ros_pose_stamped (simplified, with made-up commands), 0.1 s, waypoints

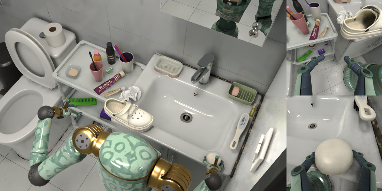R 308 -251 832, 77 19 -61, 24 -97 1, 59, tips 0 -36 97, 0 34 97. L 214 388 898, 71 -29 -64, -37 -93 1, 35, tips 0 23 97, 0 -23 97. Camera -306 -256 2164, 48 27 -83, 47 -88 -2
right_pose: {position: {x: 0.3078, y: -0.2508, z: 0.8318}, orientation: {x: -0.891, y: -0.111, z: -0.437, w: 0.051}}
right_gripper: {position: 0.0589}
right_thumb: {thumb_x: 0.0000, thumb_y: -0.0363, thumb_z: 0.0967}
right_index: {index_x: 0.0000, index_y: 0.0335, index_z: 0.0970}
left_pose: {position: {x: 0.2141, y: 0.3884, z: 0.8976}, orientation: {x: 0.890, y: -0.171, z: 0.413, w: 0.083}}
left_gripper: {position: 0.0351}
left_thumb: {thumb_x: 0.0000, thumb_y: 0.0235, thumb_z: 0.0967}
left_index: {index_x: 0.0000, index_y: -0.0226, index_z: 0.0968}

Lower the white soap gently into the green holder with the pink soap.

right_pose: {position: {x: 0.3103, y: -0.2511, z: 0.8398}, orientation: {x: -0.892, y: -0.108, z: -0.435, w: 0.056}}
right_gripper: {position: 0.0441}
right_thumb: {thumb_x: 0.0000, thumb_y: -0.0194, thumb_z: 0.0957}
right_index: {index_x: 0.0000, index_y: 0.0103, index_z: 0.0939}
left_pose: {position: {x: 0.2146, y: 0.3886, z: 0.8976}, orientation: {x: 0.890, y: -0.171, z: 0.413, w: 0.083}}
left_gripper: {position: 0.0358}
left_thumb: {thumb_x: 0.0000, thumb_y: 0.0237, thumb_z: 0.0967}
left_index: {index_x: 0.0000, index_y: -0.0232, index_z: 0.0968}
